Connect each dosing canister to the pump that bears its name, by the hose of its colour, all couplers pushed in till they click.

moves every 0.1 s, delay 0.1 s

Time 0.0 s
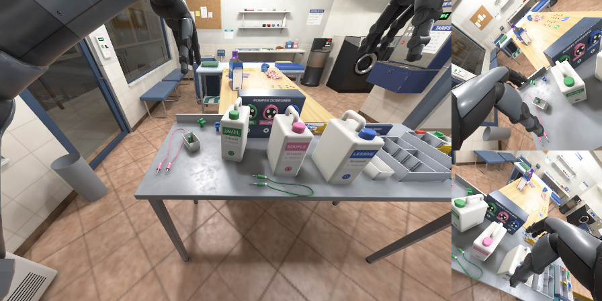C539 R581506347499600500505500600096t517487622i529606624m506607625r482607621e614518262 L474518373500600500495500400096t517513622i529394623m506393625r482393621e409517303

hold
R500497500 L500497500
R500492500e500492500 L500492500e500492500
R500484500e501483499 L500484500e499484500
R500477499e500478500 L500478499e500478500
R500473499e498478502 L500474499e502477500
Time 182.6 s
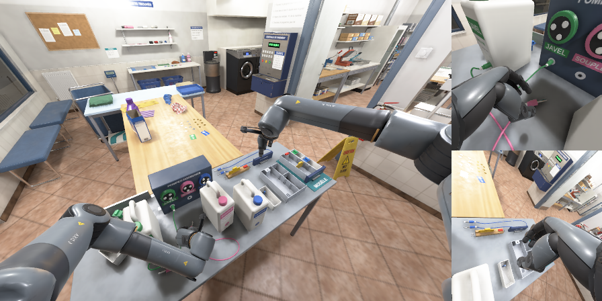C539 R538602385500600500529500596034t517522624i526572624m506572624r487540567e595538299 L455687336508582557599488503021t516477623i525432625m506448594r487462560e410592298

Lm500488510
L498501502500501500500m500488510
L497503504m500487509
L498502504m500485508
Lm500484507
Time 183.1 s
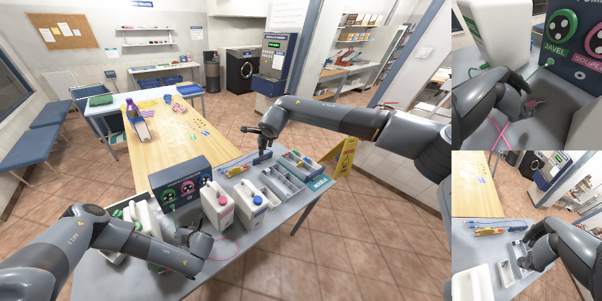C539 R538602385500600500529500596034t517522624i526572624m506572624r487540567e595538299 L455688337508582557599488503028t516477623i525432625m506433607r487462560e410592299

Lm500483505
Lm500482504
Lt501497500m500500504r500503505
Lm500503505
Lm500496504r500503505
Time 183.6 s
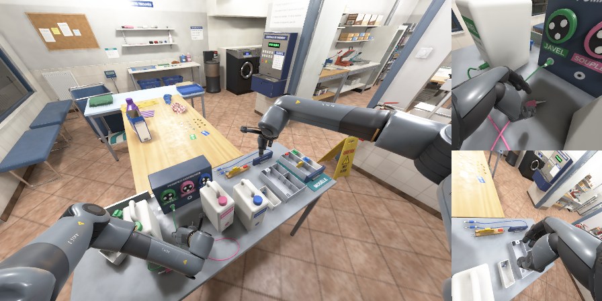C539 R538602385500600500529500596034t517522624i526572624m506572624r487540567e595538299 L455688338508582557599488503037t517476623i525432625m506414616r487464562e410592299

Lm500481501
Lm500480500
Lm500479498
Lm500480496
Lm500482496
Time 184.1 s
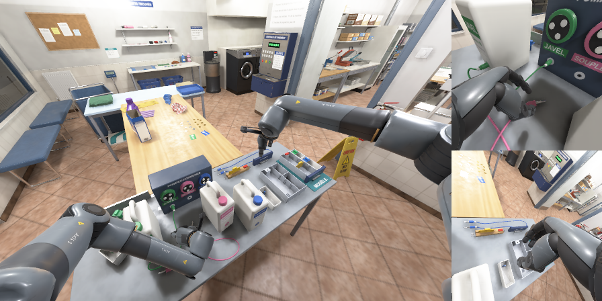C539 R538602385500600500529500596034t517522624i526572624m506572624r487540567e595538299 L455688338508582557599488503047t517474623i525432625m506391618r487466566e410592299

Lm500487497
Lm500491498
Lm500492499
Lm500493499
Lm500493498
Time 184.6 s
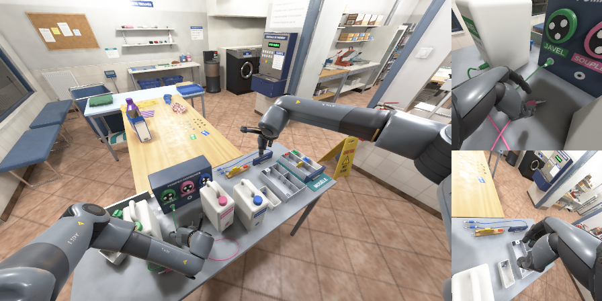C539 R538602385500600500529500596034t517522624i526572624m506572624r487540567e595538299 L455688338508582557599488503057t517474623i525432625m506370614r487466566e410592299

Lm500500503
Lm500493497
Lm500492497
Lm500491495
Lm500493496
Lm500493495
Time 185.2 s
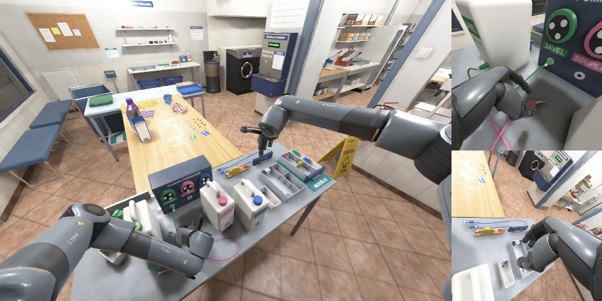C539 R538602385500600500529500596034t517522624i526572624m506572624r487540567e595538299 L455688338508582557599488503063t517474623i525432625m506359610r487466566e410592299

Lm500494495
Lm500494496
Lm500495496
hold
hold
L499507501499500502500
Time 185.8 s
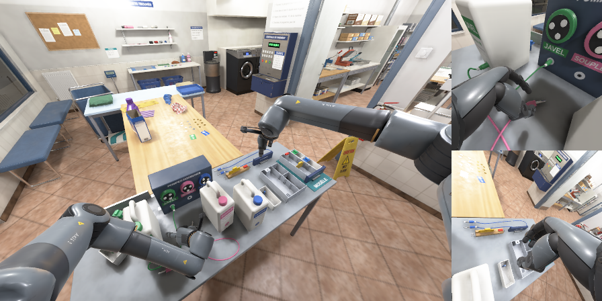C539 R538602385500600500529500596034t517522624i526572624m506572624r487540567e595538299 L455688338508582557599488503068t517474623i525432625m506348602r487466566e410592299

L499515502498500504500
L500518502498501504500
L500518502498500503500
L499515501
L500510500
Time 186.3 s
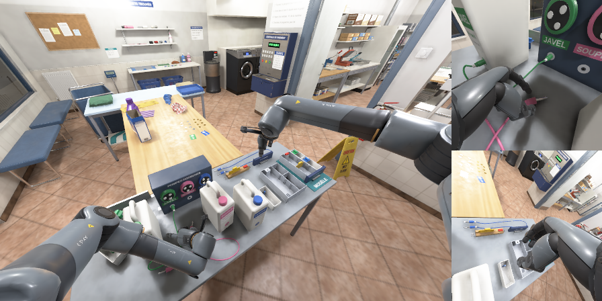C539 R538602385500600500529500596034t517522624i526572624m506572624r487540567e595538299 L454696339504584555600494503068t517474623i525432625m506347602r487466566e416597298

L500505500
Lt499501501
hold
hold
Lt498501500
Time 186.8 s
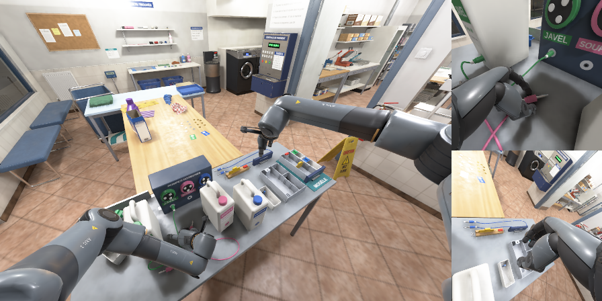C539 R538602385500600500529500596034t517522624i526572624m506572624r487540567e595538300 L454697339504583555600493503067t519473623i525432625m506347602r487466566e416597299

hold
Lt497511500i500505500
Lt496511500i499508498
Lt499495500i499508498
Lt499490501i499508498
Li499508497
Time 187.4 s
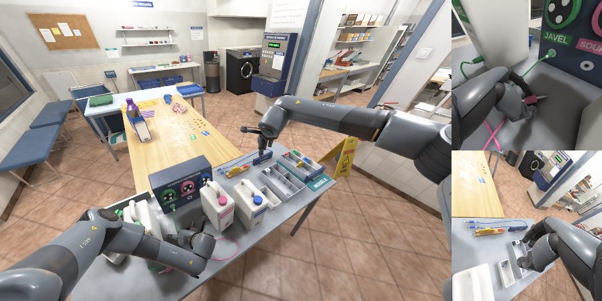C539 R538602385500600500529500596034t517522624i526572624m506572624r487540567e595538300 L454697339504583555600493503067t519477623i525439624m506347602r487466566e416597298

Lt499493500i499508497
Li499507497
Li499507497
Li499507497
Li499507497
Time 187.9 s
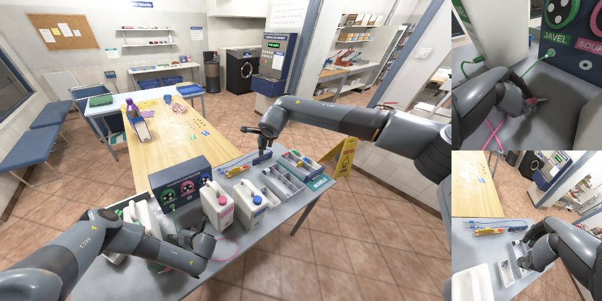C539 R538602385500600500529500596034t517522624i526572624m506572624r487540567e595538300 L454697339504583555600493503059t519473625i524446621m506347602r487466566e416597298

Li499507497
hold
Li499507497
hold
L499501501
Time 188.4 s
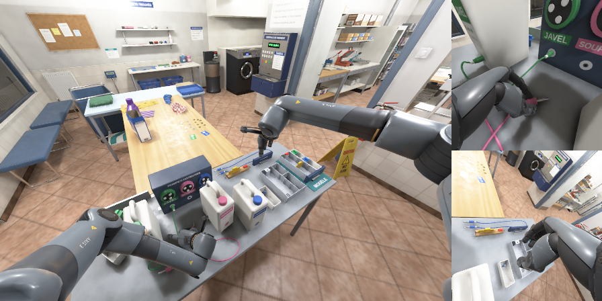C539 R538602385500600500529500596034t517522624i526572624m506572624r487540567e595538300 L454697339504583555600493503059t519473625i524448621m506347602r487466566e416597298

L499498501i499507497
L499493501i499507496
L500488500
L500485500t501492499i499507496
L500483499i499507496
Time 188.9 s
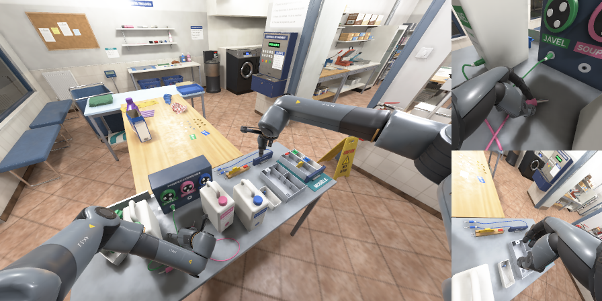C539 R538602385500600500529500596034t517522624i526572624m506572624r487540567e595538299 L454694338504584555600494503059t517474625i524450619m506347602r487466566e415595298

L500484500
L500487500
L500492500t502492500
hold
hold
